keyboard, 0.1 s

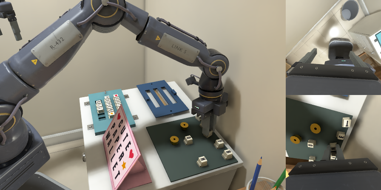R 209 472 471, 10 98 -14, 82 0 57, 17. L -531 268 792, 0 100 0, 89 0 -46, 110. Base. Camera 1226, 0 58 82, 100 1 0

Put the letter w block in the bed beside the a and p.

R> a12 r13 w6 x4
